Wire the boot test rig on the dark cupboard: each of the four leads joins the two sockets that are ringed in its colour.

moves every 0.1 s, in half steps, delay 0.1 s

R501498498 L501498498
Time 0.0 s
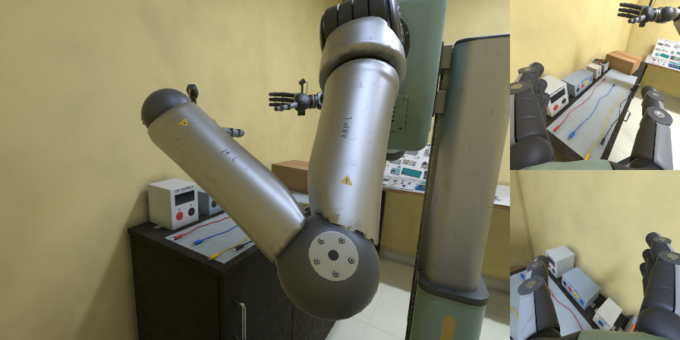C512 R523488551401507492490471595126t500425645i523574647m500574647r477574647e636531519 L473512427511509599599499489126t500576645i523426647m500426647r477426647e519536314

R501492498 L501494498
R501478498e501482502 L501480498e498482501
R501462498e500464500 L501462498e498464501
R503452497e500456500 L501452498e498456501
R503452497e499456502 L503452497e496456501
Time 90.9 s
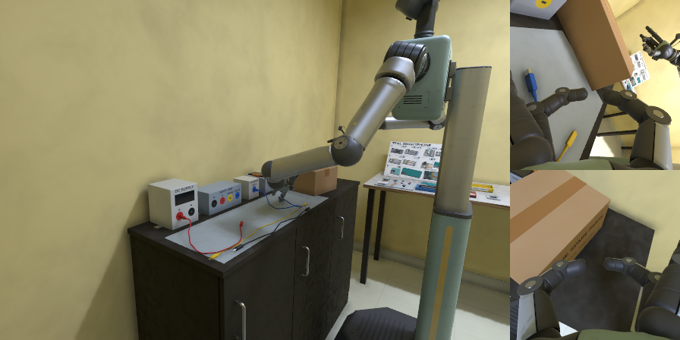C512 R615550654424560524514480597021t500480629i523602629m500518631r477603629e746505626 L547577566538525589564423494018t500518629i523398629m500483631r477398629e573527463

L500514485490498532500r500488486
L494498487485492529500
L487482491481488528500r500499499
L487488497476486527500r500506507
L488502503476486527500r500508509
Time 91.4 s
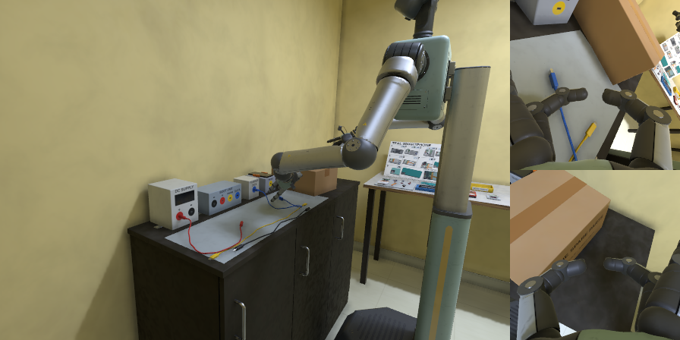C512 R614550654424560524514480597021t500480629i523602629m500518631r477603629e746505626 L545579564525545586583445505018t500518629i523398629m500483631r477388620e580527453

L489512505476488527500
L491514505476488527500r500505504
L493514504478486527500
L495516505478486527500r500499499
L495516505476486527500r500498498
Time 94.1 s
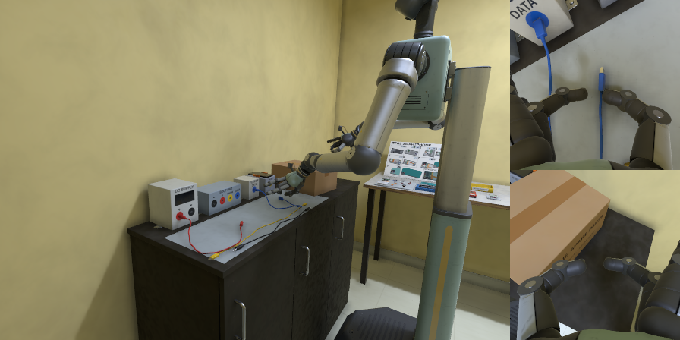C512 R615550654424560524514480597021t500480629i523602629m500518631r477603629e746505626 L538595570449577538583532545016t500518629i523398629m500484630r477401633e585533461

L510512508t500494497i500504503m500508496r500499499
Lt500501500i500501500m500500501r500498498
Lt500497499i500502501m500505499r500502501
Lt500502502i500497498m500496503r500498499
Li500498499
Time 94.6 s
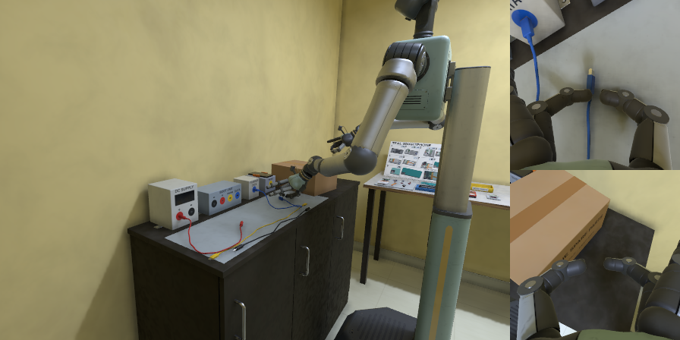C512 R615551654424560524514480597021t500480629i523602629m500518631r477603629e746505626 L540598573446576537582535546008t500515627i523400631m500489629r477399630e585534465

Lt500501501i500498499
Lt500502501m500497501
Lt500502500
hold
Lm500499500
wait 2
L501502498
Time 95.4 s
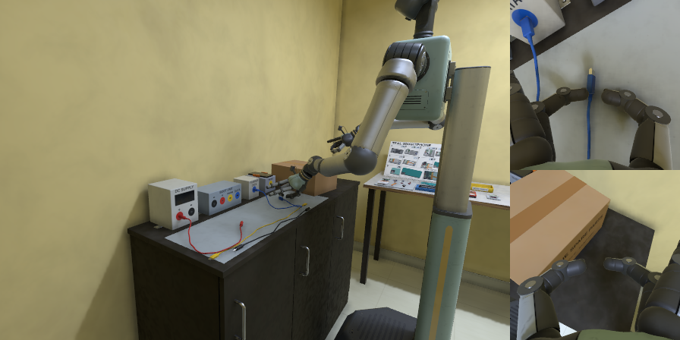C512 R615551654424560524514480597021t500480629i523602629m500518631r477603629e746505626 L540598572446576537582535546015t500517629i523398630m500484631r477398629e585534465

L501506498
L501508498
L499506498
hold
hold
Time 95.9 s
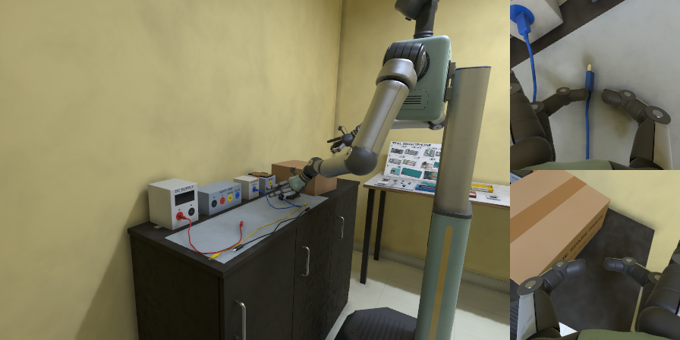C512 R615550654424560524514480597021t500480629i523602629m500518631r477603629e746505626 L540600572446576537582535546015t500517629i523398630m500484630r477398629e585534465

hold
L499496498
L500492500
L499492504
L498496509
L500498506
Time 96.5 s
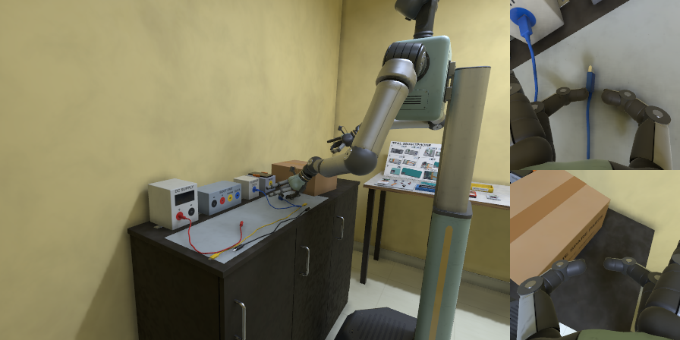C512 R615551654424560524514480597021t500480629i523602629m500518631r477603629e746505626 L539599573446576537582535546015t500517629i523398630m500484631r477398629e585534466

hold
hold
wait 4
L501500496
hold
hold
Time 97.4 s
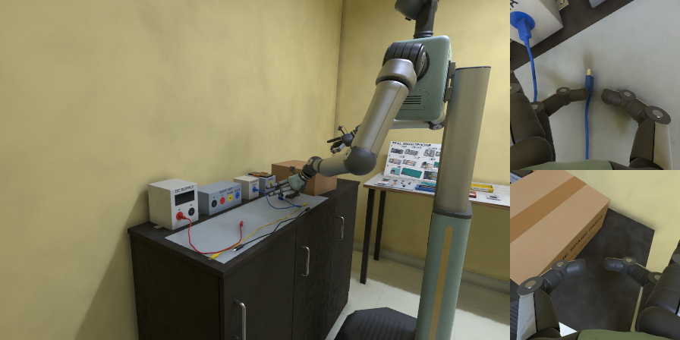C512 R615551654424560524514480597021t500480629i523602629m500518631r477603629e746505626 L539599574446576537582535546015t500517629i523398630m500484631r477398629e585534466

hold
L500500500
L498502501
L498504501
L499506498
hold
L498504494
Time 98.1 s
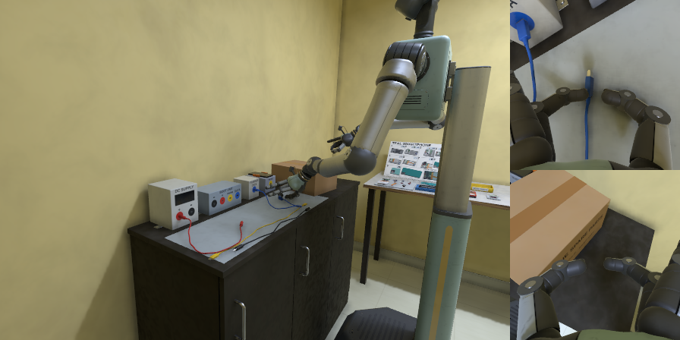C512 R615550654424560524514480597021t500480629i523602629m500518631r477603629e746505626 L539599574446576537581535546015t500517629i523398630m500484630r477398629e585534467

L496504493
L496504493m500500502
Lm500499502
L498504494m500498503
hold
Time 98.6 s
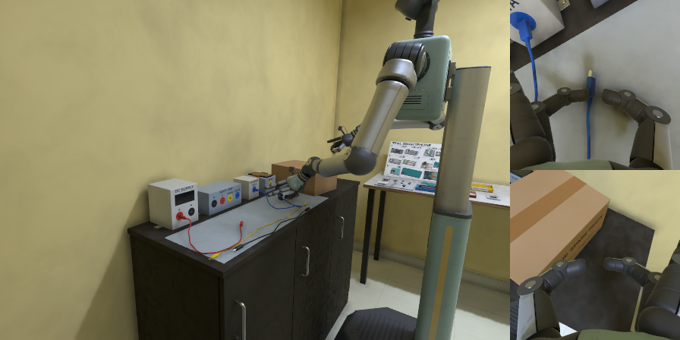C512 R615551654424560524514480597021t500480629i523602629m500518631r477603629e746505626 L538599574446576537581535546014t500517629i523398630m500486629r477398629e585534466

Lm500497503
Lm500497503
Lm500497503
L496504495m500498503
L494504493
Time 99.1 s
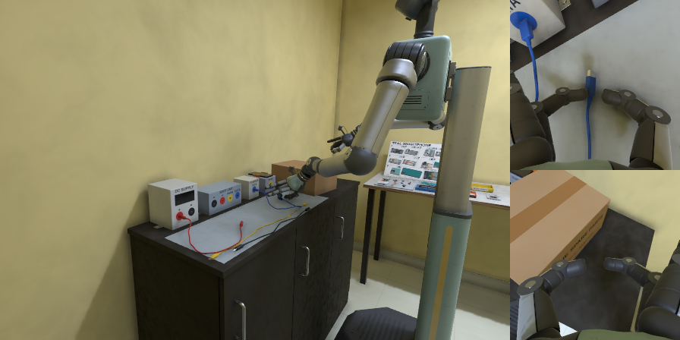C512 R615551654424560524514480597021t500480629i523602629m500518631r477603629e746505626 L538599574446576537581536546017t500517629i523398630m500483631r477398629e585534466

L495504495m500501501
L496502495m500502500
Lm500502499
Lt500500501m500502498
hold
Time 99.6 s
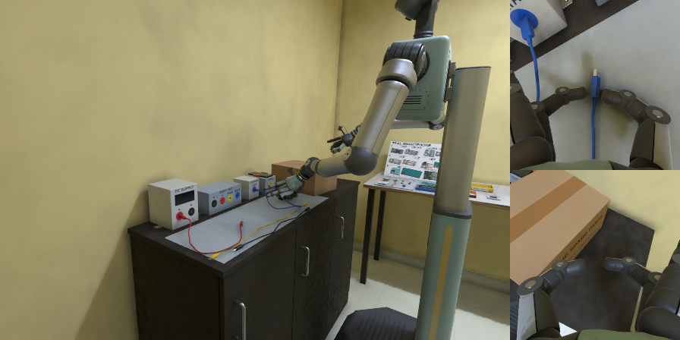C512 R615551654424560524514480597021t500480629i523602629m500518631r477603629e746505626 L537600573447576537582535546017t500517628i523398630m500483632r477398629e585534466

hold
L501492498
L504486499499500498500t500498499m500504498r500501501e493496498
L507486502506500490500t500496497i500502502m500508496r500505504
L507492504513500480500t500493496i500506505m500511494r500506505
L511496503516500475500t500501500i500499499m500499501r500498499
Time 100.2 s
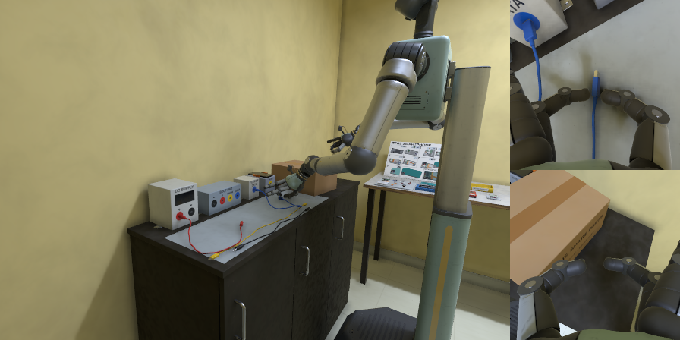C512 R615551654424560524514480597021t500480629i523602629m500518631r477603629e746505626 L537598573449577538583532546011t500516628i523399631m500488629r477399630e585534465

L511498501516500475500t500502502i500497497m500494503
L506500500510502485500
L501500498m500497502
L501498498499500498500
hold
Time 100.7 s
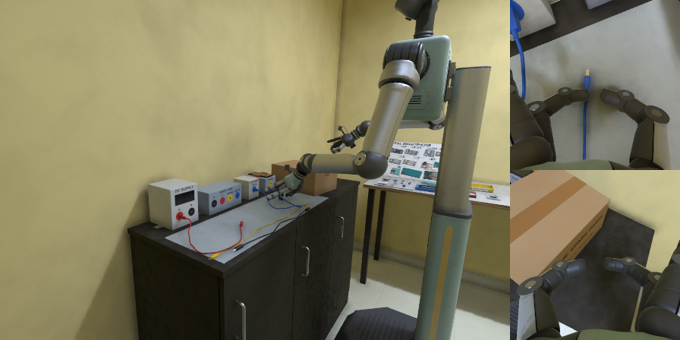C512 R615551654424560524514480597021t500480629i523602629m500518631r477603629e746505626 L540598574463581546587513548012t500516629i523398629m500486630r477398629e593537464

hold
L502500501t500499500m500502500
L505502503t500497499i500501501m500503498r500501501
L502504501t500499500i500499500m500501500r500500499
L499504498
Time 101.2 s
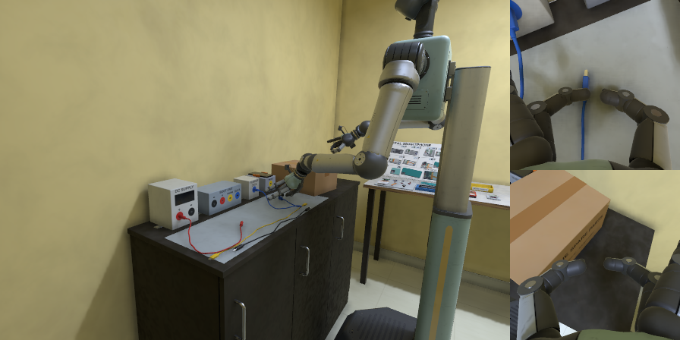C512 R615550654424560524514480597021t500480629i523602629m500518631r477603629e746505626 L540598575463581545587512548010t500515629i523398629m500487630r477398629e593537465

L499502498r500499499
L501500498
hold
hold
L501502498
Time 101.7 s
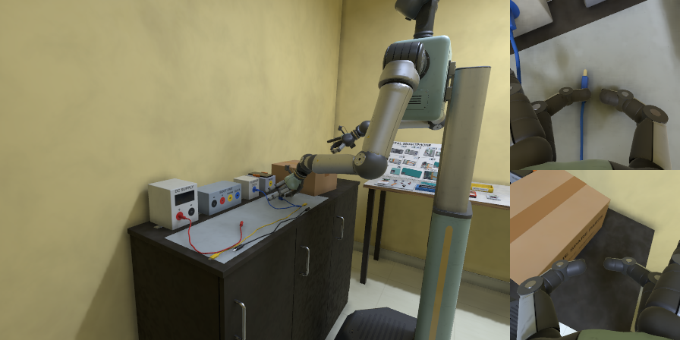C512 R615551654424560524514480597021t500480629i523602629m500518631r477603629e746505626 L540599575463581545587513549009t500515629i523398630m500488630r477397629e593537465

L499504496
L495504495
L492504492
L489504489m500498502
L486504487m500497503
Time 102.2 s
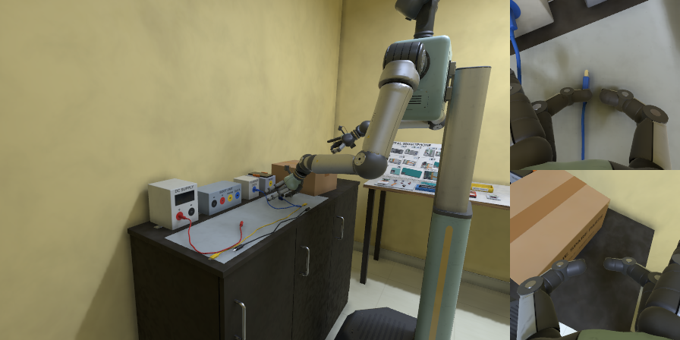C512 R615550654424560524514480597021t500480629i523602629m500518631r477603629e746505626 L540599575463581546587513548008t500515629i523398630m500489629r477397629e593537465

L489504491
Lm500495504
hold
Lm500494505
hold
L496500495m500493505e493496496
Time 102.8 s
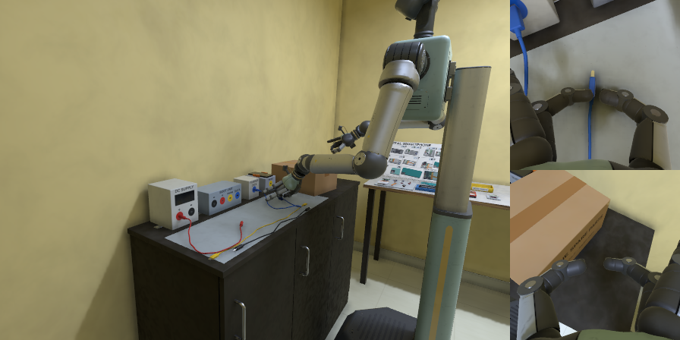C512 R615551654424560524514480597021t500480629i523602629m500518631r477603629e746505626 L538599574463581546587513548007t500515629i523398630m500490629r477397629e592537465

L494496493m500493505
L487496491m500493505
L485498490
L484498488m500502498
L487498489m500504497
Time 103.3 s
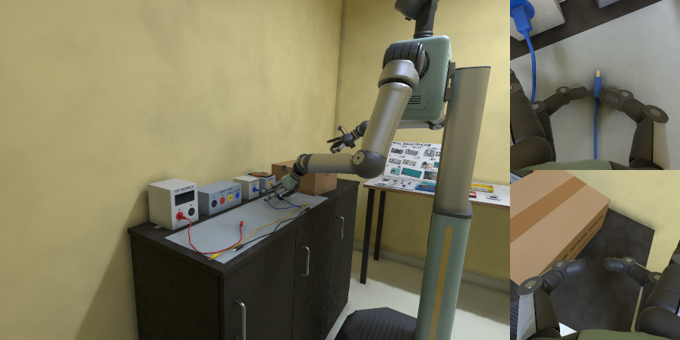C512 R615551654424560524514480597021t500480629i523602629m500518631r477603629e746505626 L535598572463581545587512549014t500515629i523398630m500483634r477397629e591536464

L489498491m500504497
L490498492
hold
L497498497
hold
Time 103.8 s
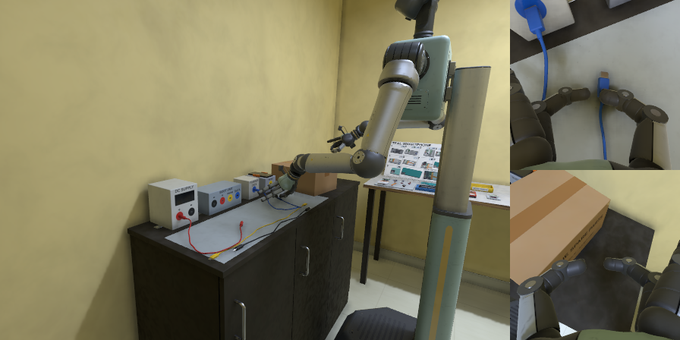C512 R615550654424560524514480597021t500480629i523602629m500518631r477603629e746505626 L532598571463581545587512549011t500515629i523398630m500487631r477397629e590536464

hold
L501504498
L501506496
L501508498
L501506498
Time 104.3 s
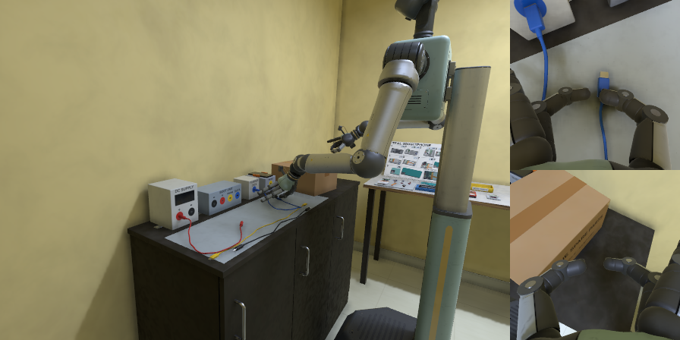C512 R615550654424560524514480597021t500480629i523602629m500518631r477603629e746505626 L532599570463581545587512549011t500515629i523398630m500487631r477397629e590536464

hold
L499502498
Lt500500501
hold
L501502498
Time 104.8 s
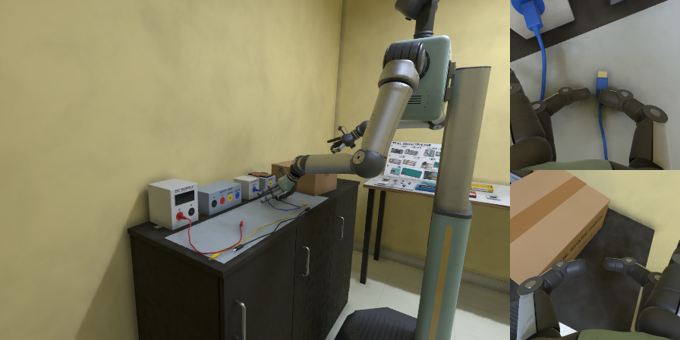C512 R615550654424560524514480597021t500480629i523602629m500518631r477603629e746505626 L532600570463581546587512548010t500514628i523398630m500487631r477397629e590536464

L504502499
L506504500
L509504502
L509504502t500502502
L509508502
L506510500t500503503
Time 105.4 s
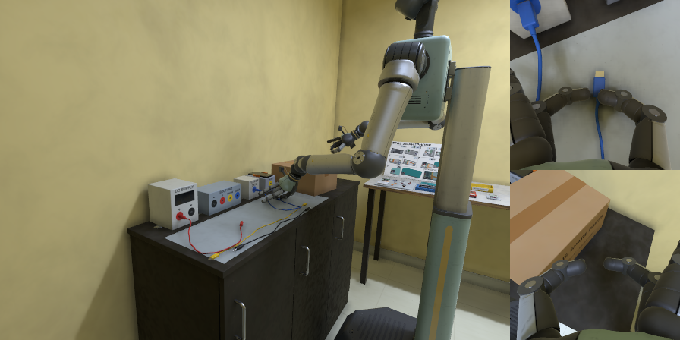C512 R615551654424560524514480597021t500480629i523602629m500518631r477603629e746505626 L533600571463581546587512549008t500513628i523398630m500487631r477397629e591536464

L506512498
L505516496t500504504
L503516497t500505504
L503516495t500506505
L503516495t500507506
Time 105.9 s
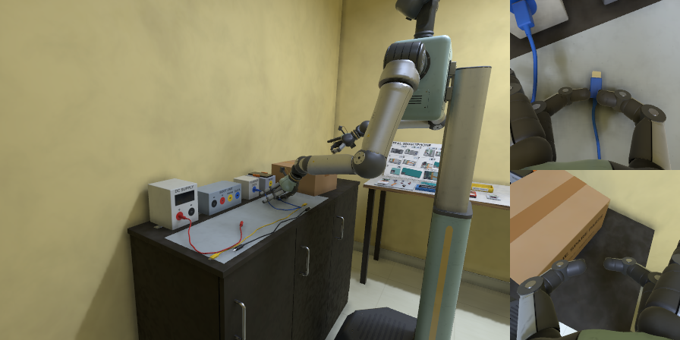C512 R615551654424560524514480597021t500480629i523602629m500518631r477603629e746505626 L534600572463581546586512549007t500511626i523398630m500487631r477397629e591536464

Lt500508507
Lt500509507
Lt500510507
Lt500513508m500499500
L505514495t500514508
L505512496t500514508
Lt500514508
L508514498t500513508
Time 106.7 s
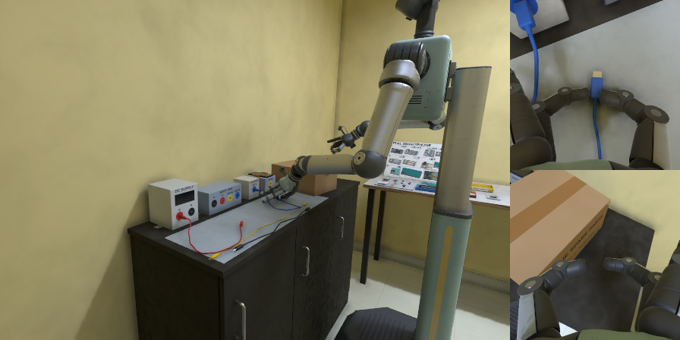C512 R615550654424560524514480597021t500480629i523602629m500518631r477603629e746505626 L534600572463581546586512549011t500515627i523398630m500486631r477397629e591536464

Lt500513508
Lt500507505
Lt500502502
Lt500501501
L502506499t500498500i500499499m500501500
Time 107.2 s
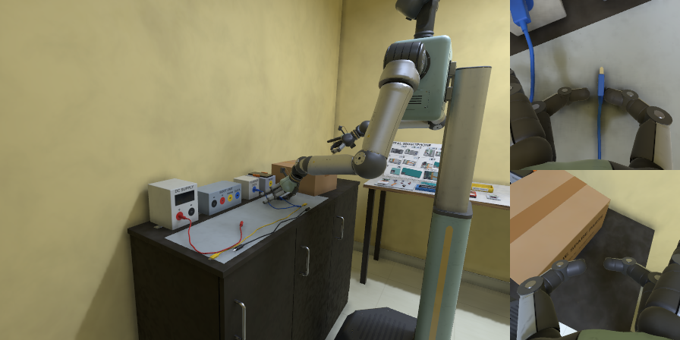C512 R615550654424560524514480597021t500480629i523602629m500518631r477603629e746505626 L535601571463581546587512548017t500521631i523398630m500486631r477397629e592536464

L504500499t500498499m500502499
L504492501t500494497i500501500m500507496r500503503
L504478501501500502500t500491495i500503503m500512493r500506505
L506468500500500500500t500490495i500506505m500513493r500506505e495496497
L515474500490498494500t500500501i500496496m500494503r500498498
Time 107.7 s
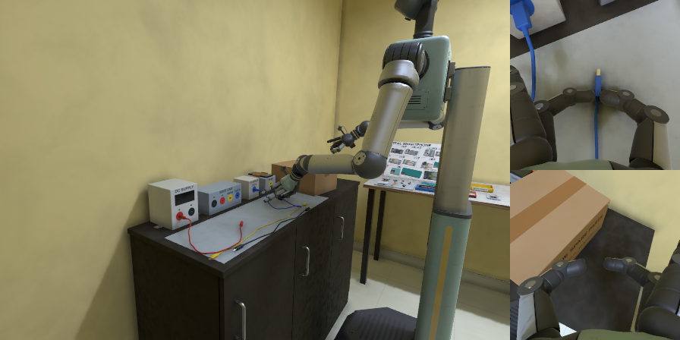C512 R615551654424560524514480597021t500480629i523602629m500518631r477603629e746505626 L536598572463581546587512548002t500514627i523402633m500495626r477401632e592536464

L519486501481496491500i500495496
L515492500486496494500t500503502i500494495m500491505
hold
hold
hold
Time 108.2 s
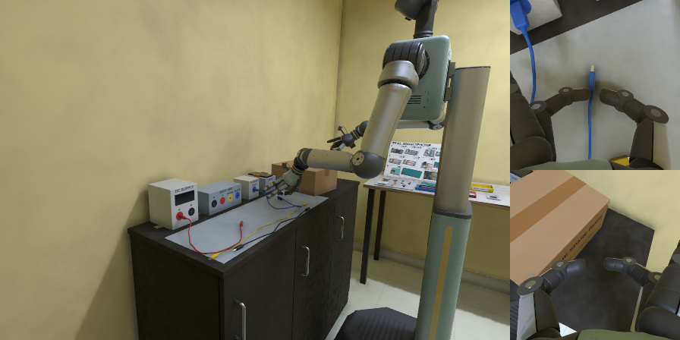C512 R615551655424560524514480597021t500480629i523602629m500518631r477603629e746505626 L538596572466586537586513549010t500515629i523397629m500487631r477398630e592537468

Li500504503
Li500511509
Li500516512
Li500507505
Li500515509
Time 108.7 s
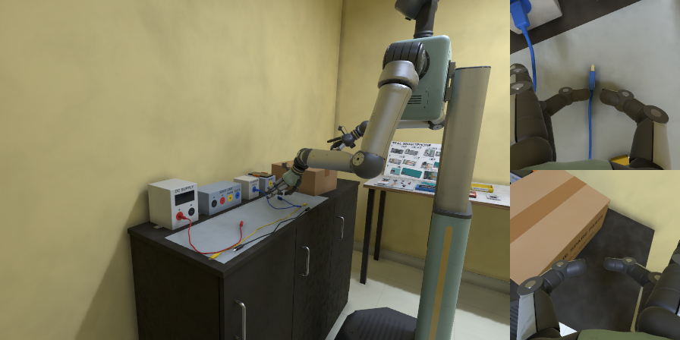C512 R615551654424560524514480597021t500480629i523602629m500518631r477603629e746505626 L538596572466586537586513549010t500515629i523412640m500487631r477398630e592537468

Li500521510
Li500522510
Li500522508
Li500523506
Li500523505
